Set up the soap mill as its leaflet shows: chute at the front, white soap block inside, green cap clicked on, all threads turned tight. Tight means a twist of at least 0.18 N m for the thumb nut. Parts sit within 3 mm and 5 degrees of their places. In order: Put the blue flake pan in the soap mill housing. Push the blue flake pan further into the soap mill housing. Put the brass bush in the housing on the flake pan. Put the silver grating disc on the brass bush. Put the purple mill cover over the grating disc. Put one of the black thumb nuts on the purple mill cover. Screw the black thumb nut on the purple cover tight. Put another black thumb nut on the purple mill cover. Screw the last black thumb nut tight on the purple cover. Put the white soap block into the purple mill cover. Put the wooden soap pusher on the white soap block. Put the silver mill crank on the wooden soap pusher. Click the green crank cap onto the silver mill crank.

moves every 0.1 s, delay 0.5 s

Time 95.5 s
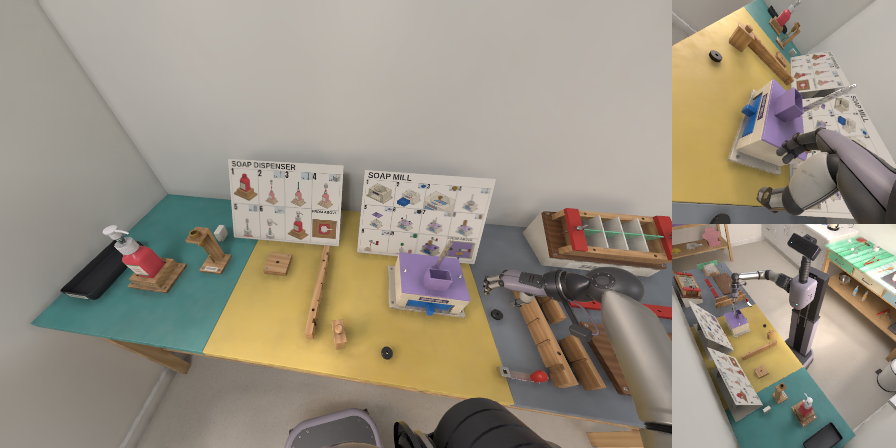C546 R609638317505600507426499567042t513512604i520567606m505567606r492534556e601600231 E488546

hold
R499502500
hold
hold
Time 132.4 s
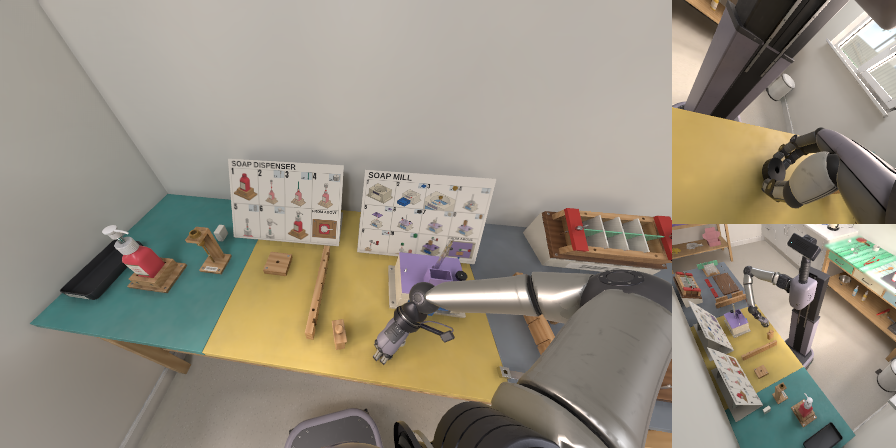C546 R533665292500600500420500440021t513522605i520556605m505555605r492534551e595569282 E488546

R500467500500508500500t501513497r500501499
R500468500500515500500t501514496i499494498m500492497
R499471502500520501500r500501499e524546439
R499473505500522501500e516562436
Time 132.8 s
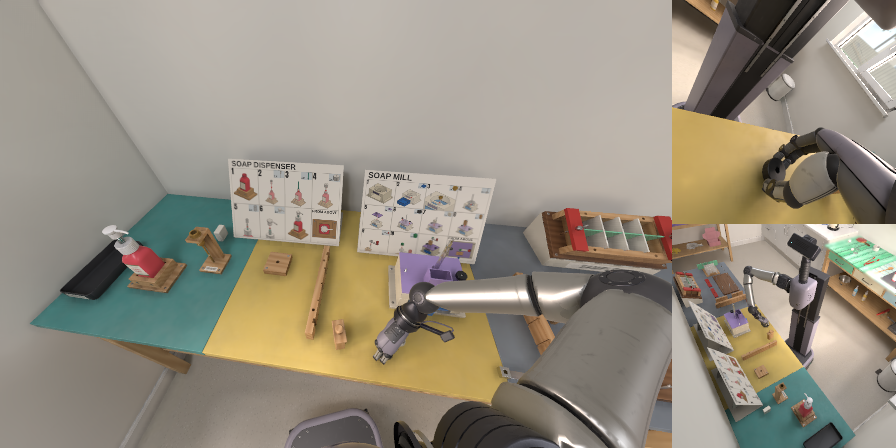C546 R533664292500600500420500439021t512522604i520556605m505555606r492535548e595569281 E488546

R501475508500523500500e506555447
R502476511500523499500e500538462
R503478514500523499500
R504479516500523500500
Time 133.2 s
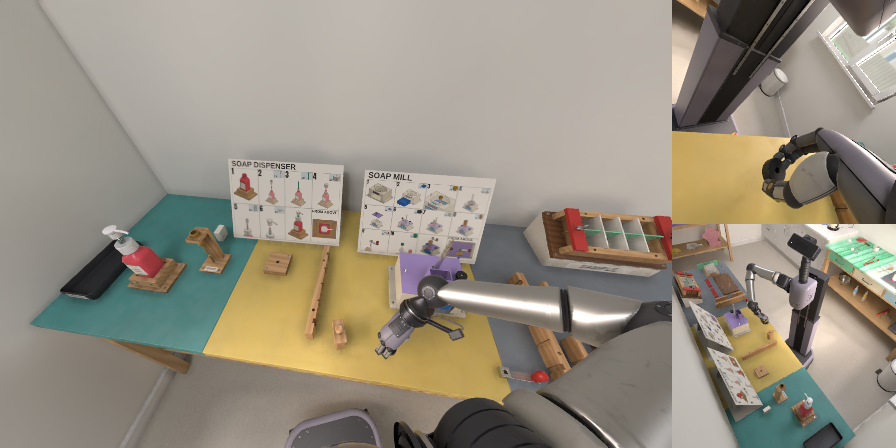C546 R533653293500600500412500452021t512522604i520556605m506555605r492536547e603575265 E488546

R505481518500523500500
R505483520500523500500
R505485522500523500500
R505487523500524500500
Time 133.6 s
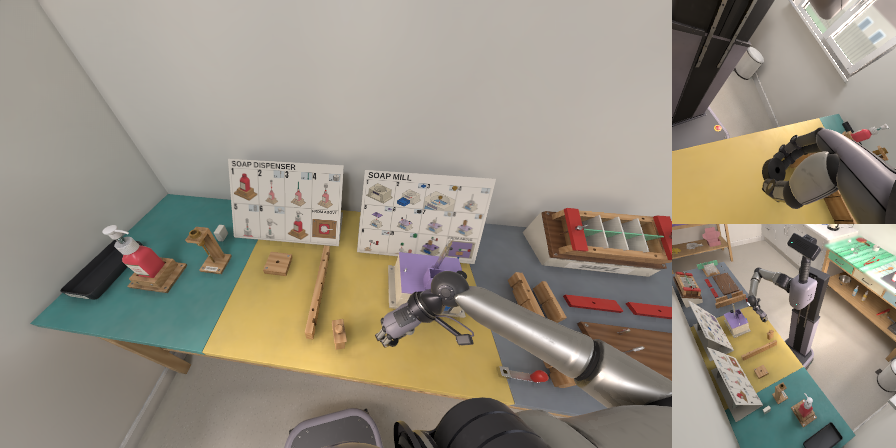C546 R534644296500600501402500478021t512522604i520556605m506555605r492536547e605591250 E488546

R506489524500524500500
R506490525500523500500e500501501
R506491525500523500500e500501503
R507492525500523500500e500500504
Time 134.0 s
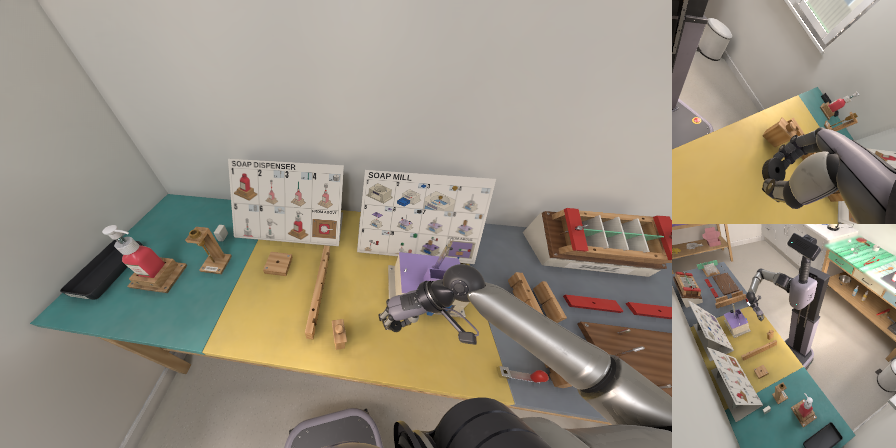C546 R536638303500600500400500506021t512522604i520556605m506555605r492536547e604593246 E488546

R507493525500523500500e500497506
R507494525500523500500
R507494525501523500500
R507495525501523500500
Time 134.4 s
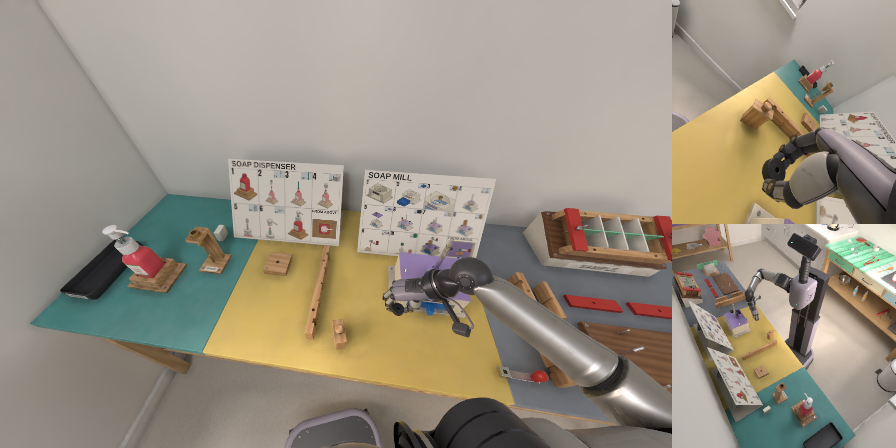C546 R539634312500600500406500534021t512522604i520556605m506555605r492536547e604593246 E488546

R508495525501523500500
R508495525500523500500
R509494525500523500500
R510494524500523499500
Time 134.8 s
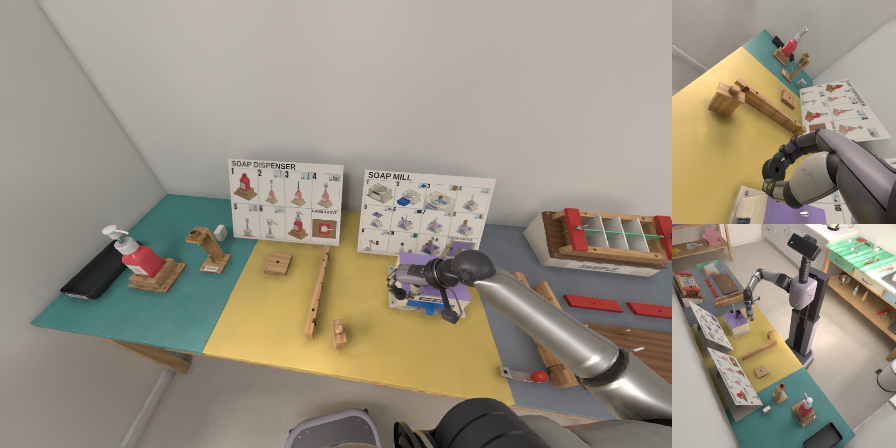C546 R542632321500600500420500559021t512522604i520556605m506555605r492536547e605591249 E488546

R510494524500524499500
R511495523500524500500
R511498522501523500500
R511503520501521500500
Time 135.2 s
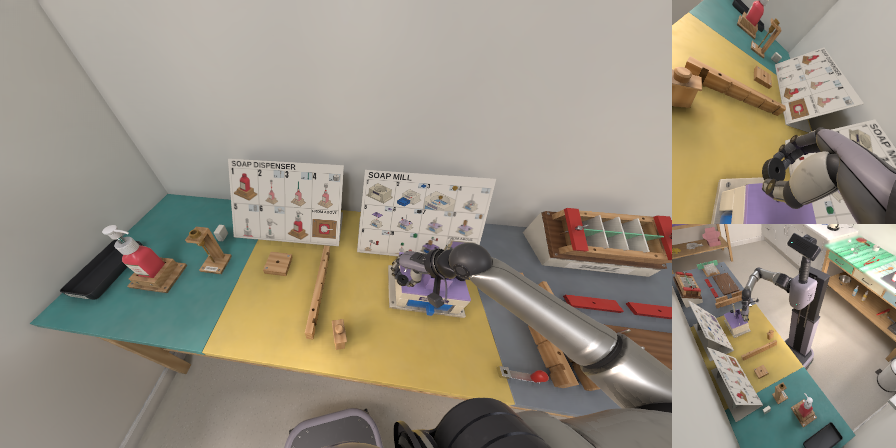C546 R545630330500600500439500580021t512522604i520556605m506555605r492536547e605587253 E488546

R507511514501516500500
R503518507500510500500
R500515502
hold
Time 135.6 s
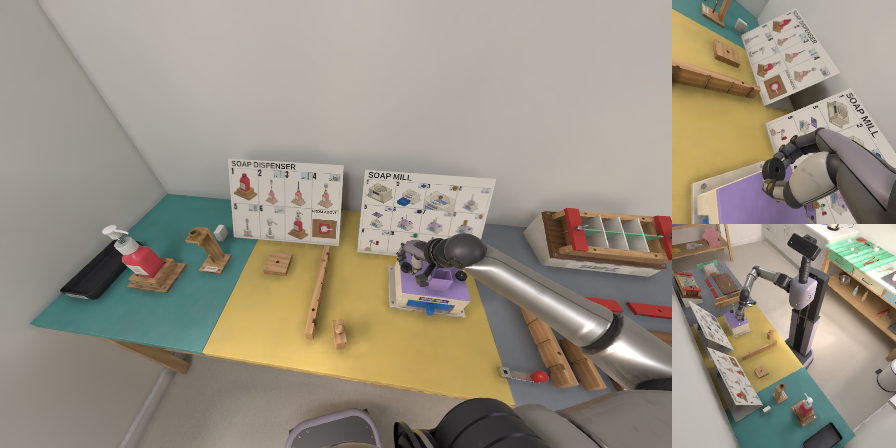C546 R549629338500600500465500594021t512522604i520556605m506555605r492536547e605582258 E488546

hold
R499500499
hold
hold
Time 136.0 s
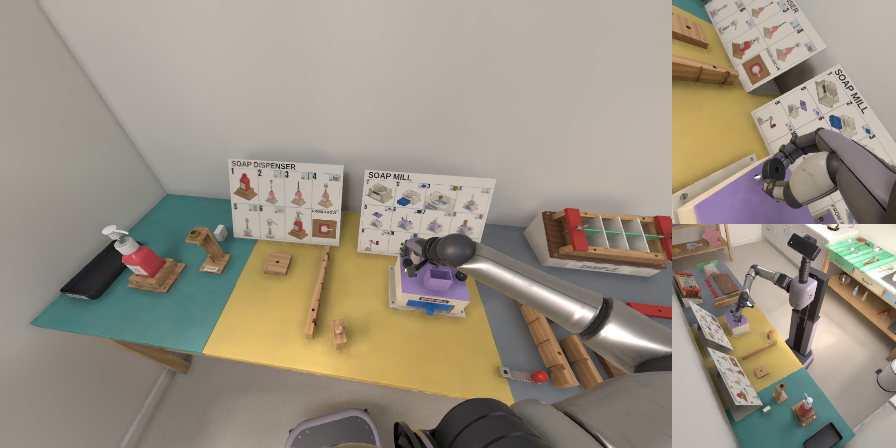C546 R551634341500600500479500598021t512522604i520556605m506555605r492536547e604577262 E488546

R500502499
R501504499
R501505499
R500504500
R499503500
R499502500
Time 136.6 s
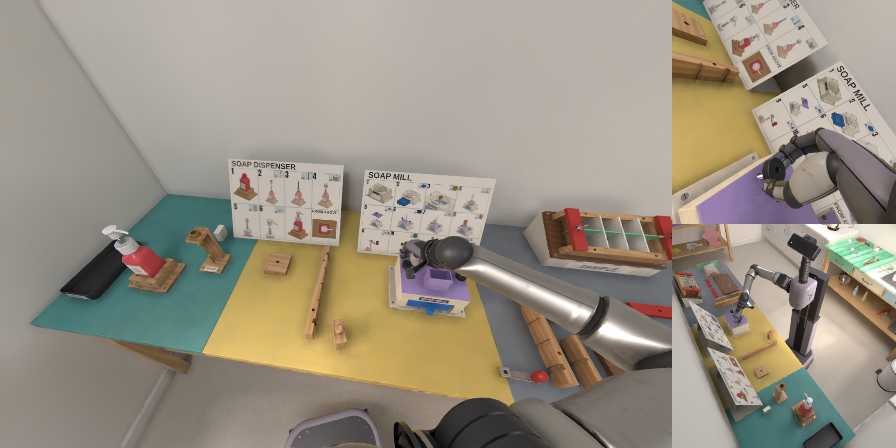C546 R551635341500600500479500598021t512522604i520556605m506555605r492536547e604577262 E488546

R499502500
R499503500
R499504500
R499504500
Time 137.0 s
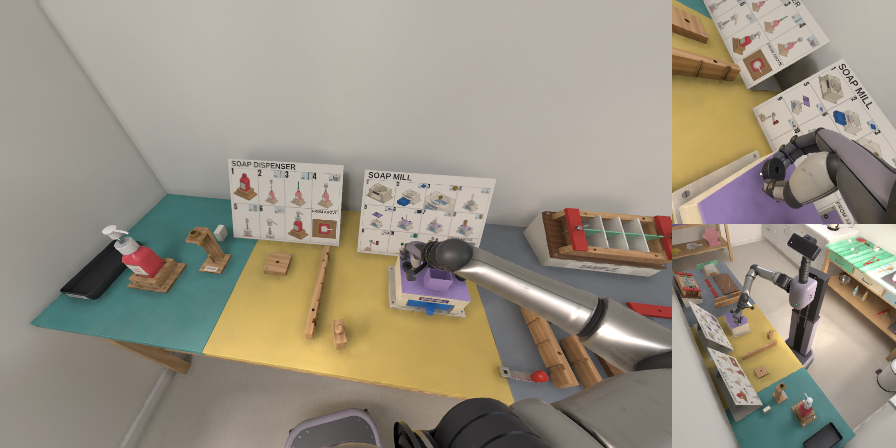C546 R552636341500600500479500598021t512522604i520556605m506555605r492536547e604577262 E488546

R499503499
R499502499
hold
hold
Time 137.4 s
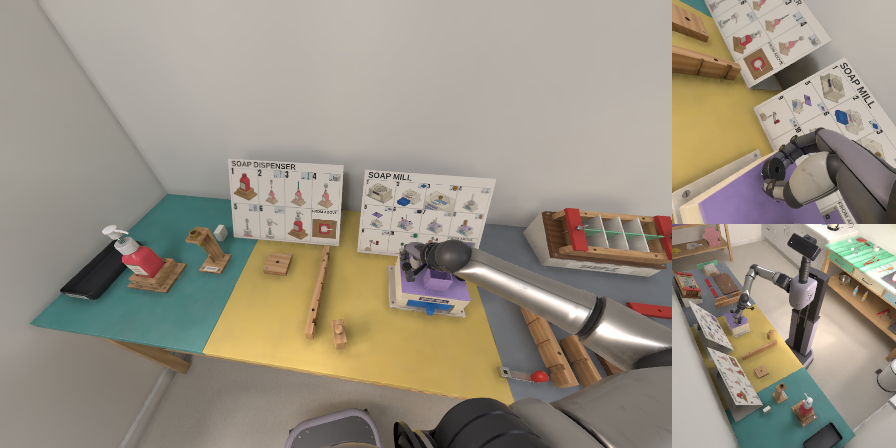C546 R552638341500600500479500598021t512522604i520556605m506555605r492536547e604577262 E488546

hold
Rt500508498i500496499m500496498
Rt500501500i500499500m500499500
Rt500499500i500501500m500501500
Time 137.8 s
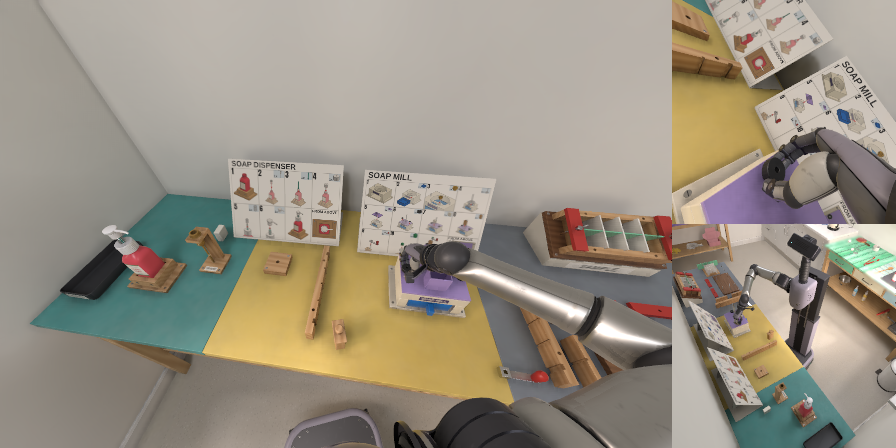C546 R552639341500600500479500598023t513521605i520557605m506555606r492536547e604577263 E488546

Rt500497500i500503500m500503500
Rt500497500i500504500m500504500
Rt500493500i500508500m500509500r500499502
Rt500489500i500512500m500514500r500499504
Ri500509500m500511500r500498505
Rr500499505
Ri500502500r500499505
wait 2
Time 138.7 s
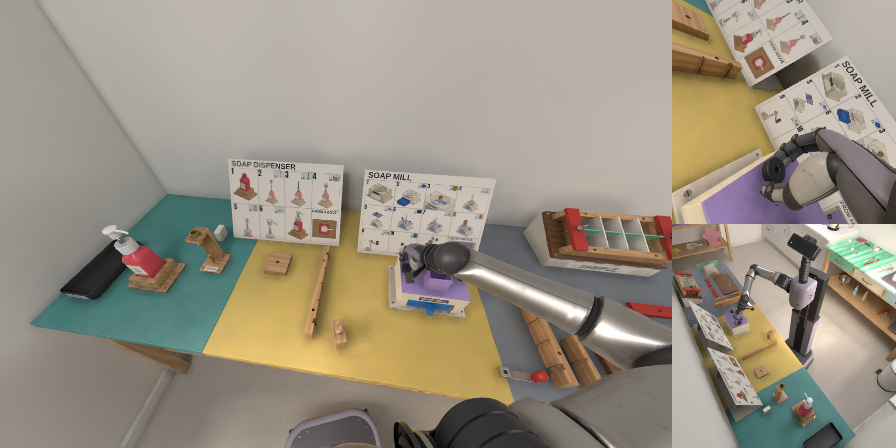C546 R552639341500600500479500598034t513516605i520563605m506562606r492535548e604577263 E488546

R499500500500503500500
R500500501500510500500
R500500502500516500500
R500500503500519500500
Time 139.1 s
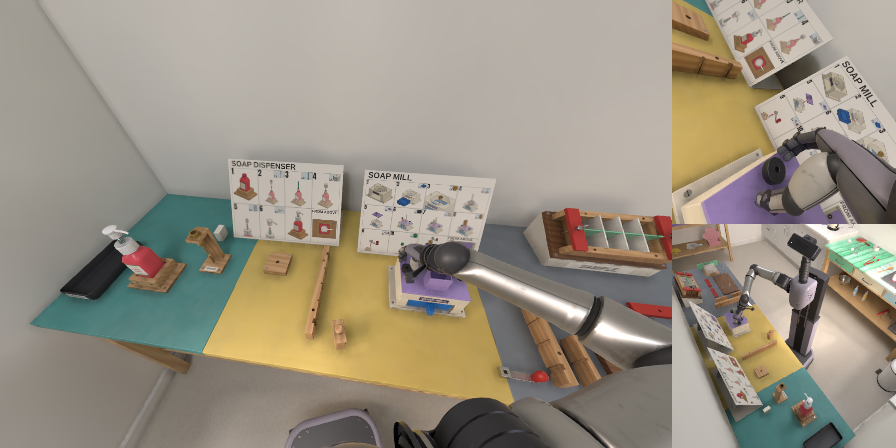C546 R552639341500600500479500598050t512508604i520570605m506571606r492534554e604577263 E488546

R499500503500520500500
R499501503500520500500
R500501503500520500500
R500501503500519500500
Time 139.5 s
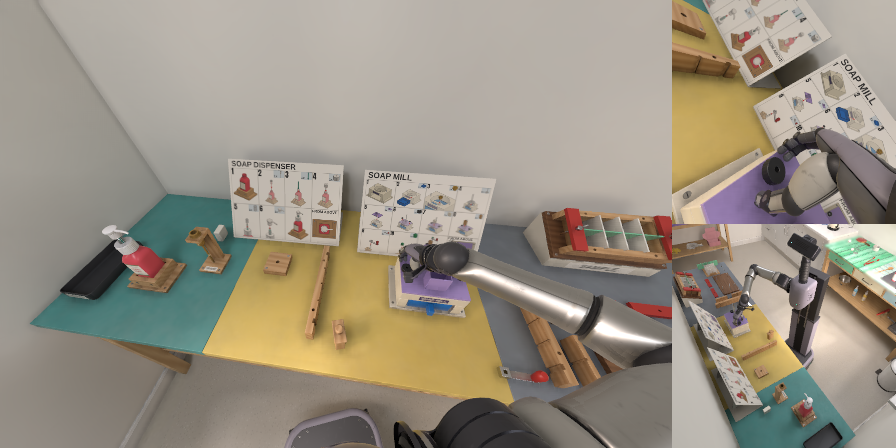C546 R552639342500600500486500599050t512508604i520570605m506571606r492534555e603575264 E488546

R500500503500520500500
R500500502500520499500
R500500502500517499500
hold
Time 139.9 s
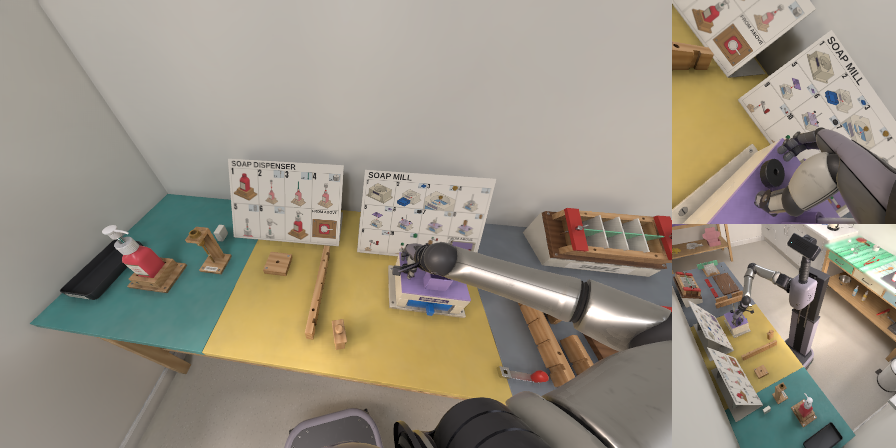C546 R552639342500600500510500599050t512508604i520570605m506571606r492534555e601569270 E488546

R499500500
R499499499500501500500
hold
hold
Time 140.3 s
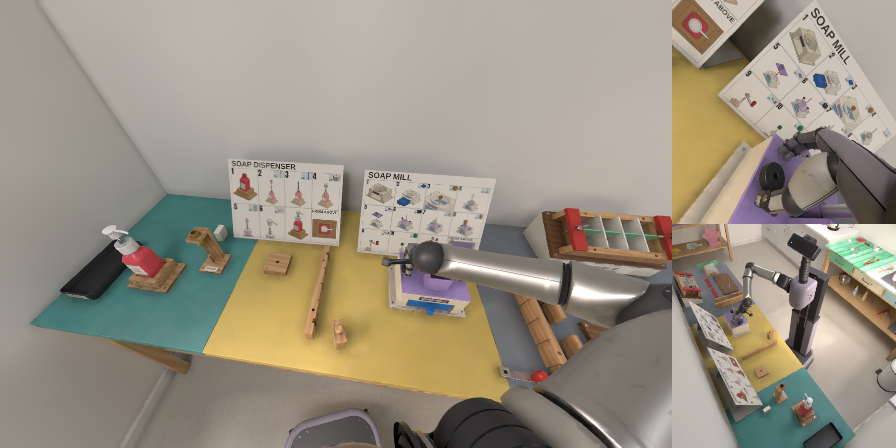C546 R552640344500600500534500594050t512508604i520570605m506571606r492534555e597564277 E488546

R495499506
R492499513
R493499518
R496499519
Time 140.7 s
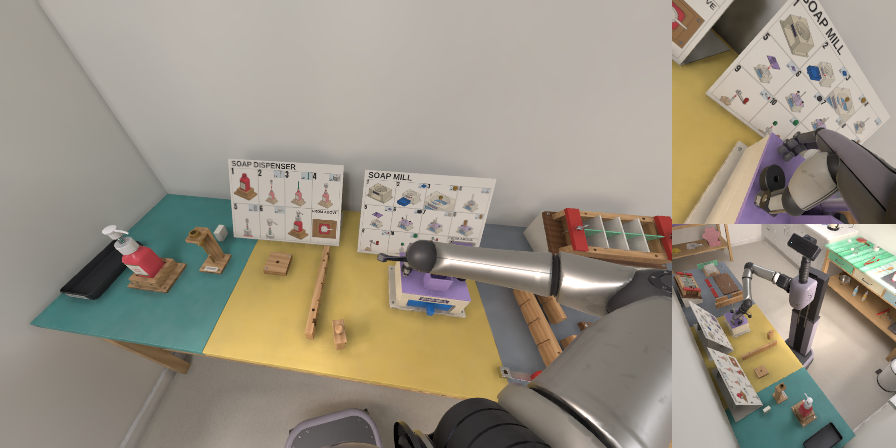C546 R552640344500600500539500592050t512508604i520570605m506571606r492534555e596564278 E488546

R503500518t502505500
R509500515t501508500
R514500509t499509500
R517499503500500500500t497509500
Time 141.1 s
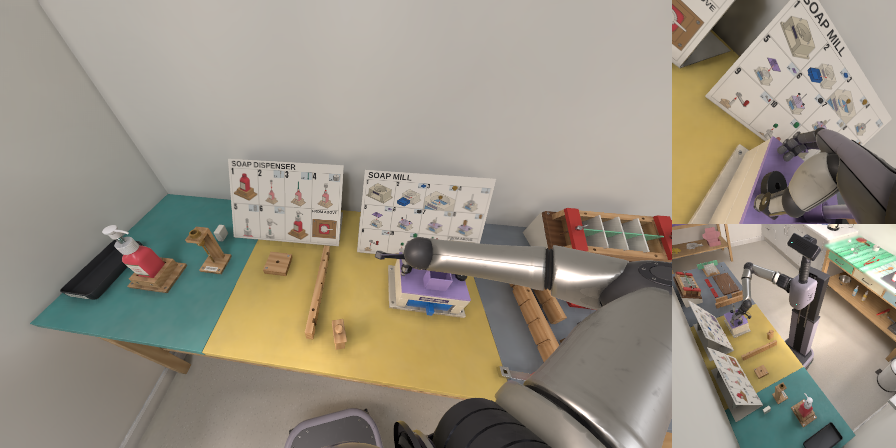C546 R551640347500600500539500592054t511504604i520570605m506571606r492534555e593561282 E488546

R518499496
R515500489t494502500
R510501484t493499500
R503501482t493495500
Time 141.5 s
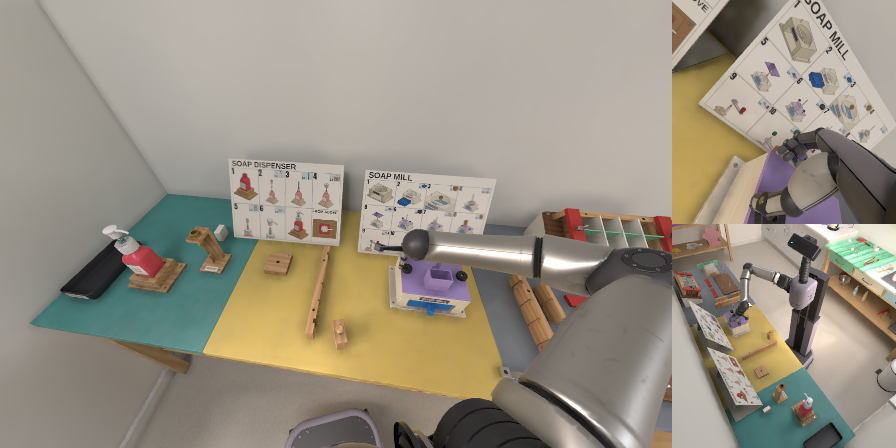C546 R553640352500600500539500592051t517506604i520570605m506571606r492534555e592560284 E488546

R496500482t495493500
R490500484t498491500
R485500489t501490500
R482500494t503490500
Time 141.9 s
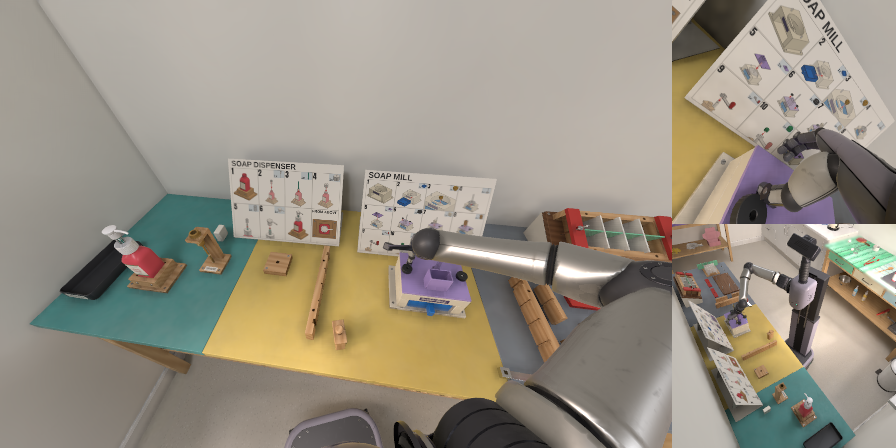C546 R558639350500600500540500592042t514516604i520570605m506571606r492534555e596563278 E488546

R482499502t505492500
R483499508t507495501
R489499514t508499501
R495499517t508502501
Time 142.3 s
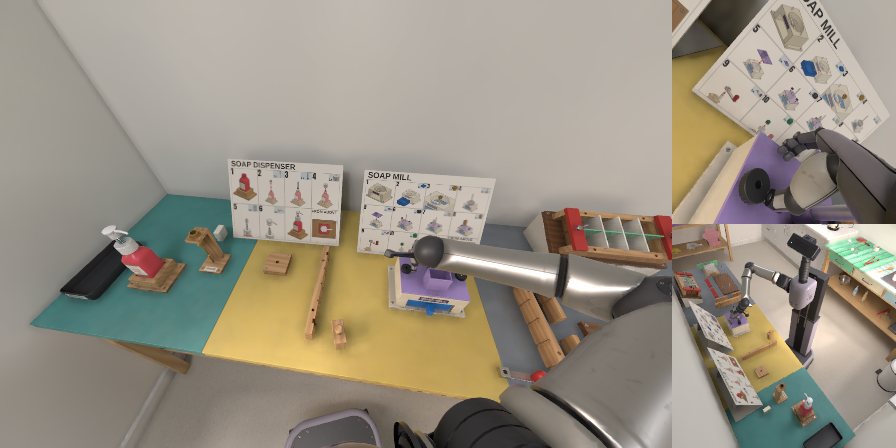C546 R556640345500600500539500592047t507511604i520570605m506571606r492534555e597564277 E488546

R502500516t505505501
R508500513t503507501
R513500508t500507500
R516499502t498506500
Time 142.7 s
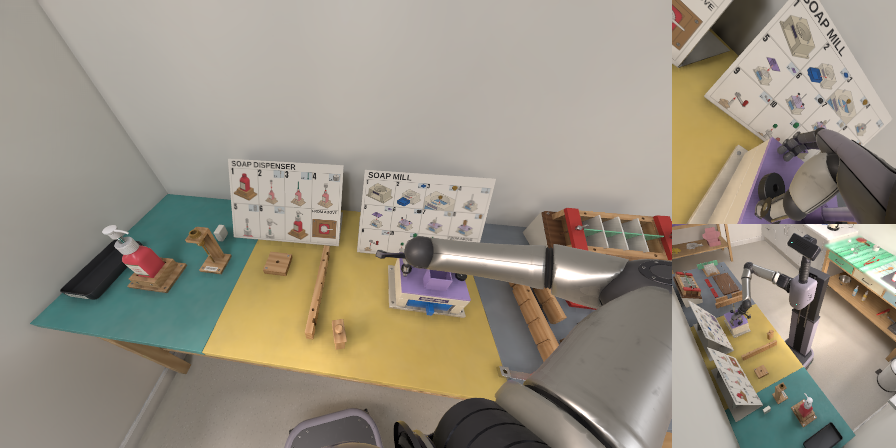C546 R551640347500600500539500592057t511501604i520570605m506571606r492534555e593561282 E488546

R516499496t495505500
R514500489t493501500
R509500484t492499500
R504501481t491496499
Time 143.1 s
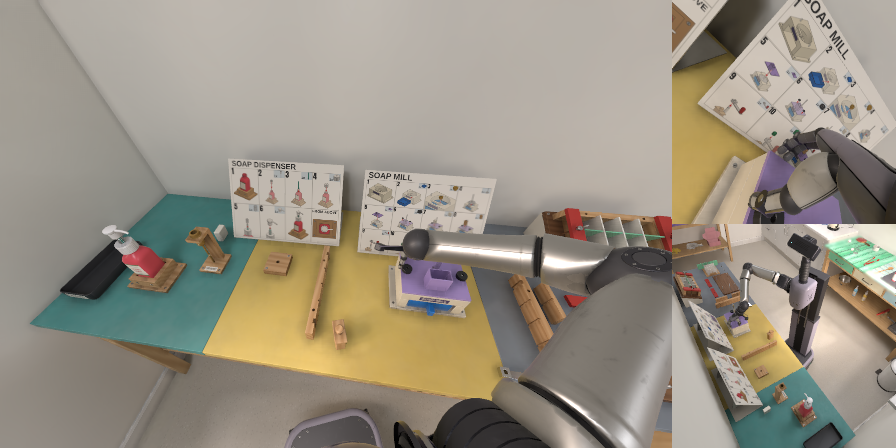C546 R553640352500600500539500592052t519506605i520570605m506571606r492534555e592560284 E488546

R496500481t493492499
R489500483t496490499
R483499489t500490500
R481500495t502492500
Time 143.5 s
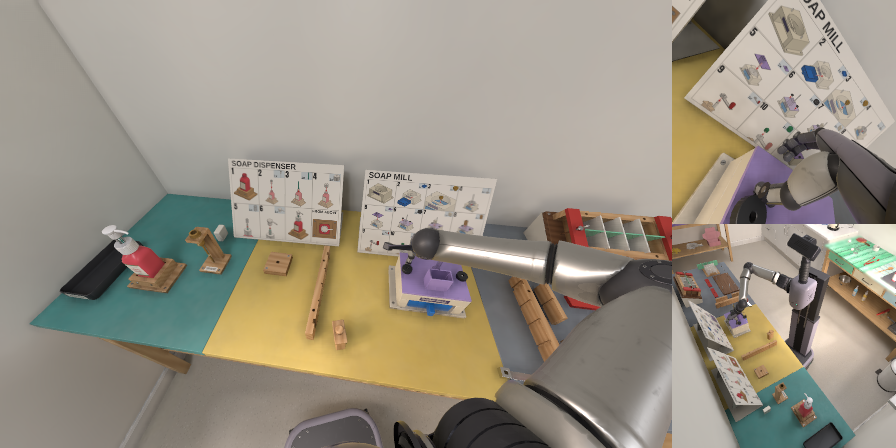C546 R558639350500600500540500592042t516516605i520570605m506571606r492534555e596562278 E488546

R483499503t504495500
R485499508t506497501
R489499513t507500501
R494499516t508503501
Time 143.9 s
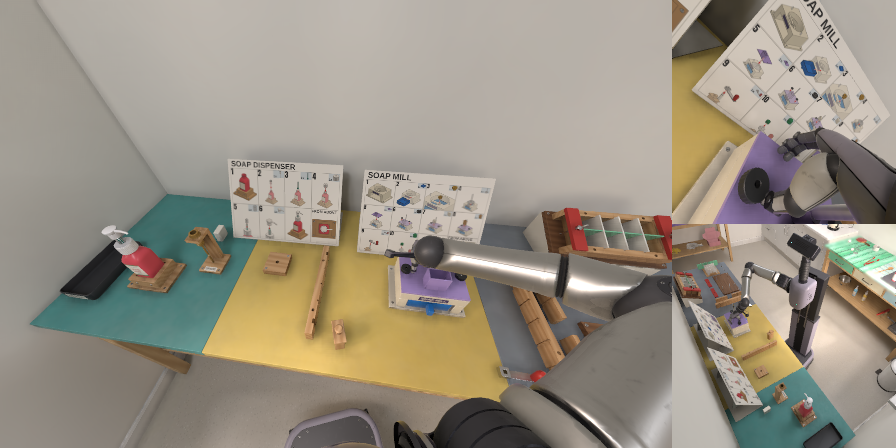C546 R556640345500600500539500592050t507508604i520570605m506571606r492534555e597564277 E488546

R501499517t506506501
R508499515t504508501
R513499510t502510501
R517500504t499511500
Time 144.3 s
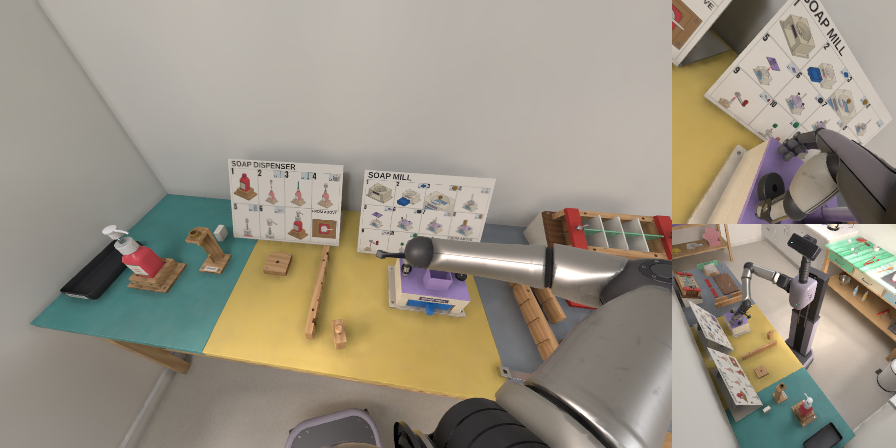C546 R551640347500600499539500592058t509500604i520570605m506571606r492534555e593561282 E488546

R517500497t496509500
R515500490t494506499
R510500484t492501500
R504500481t491497500
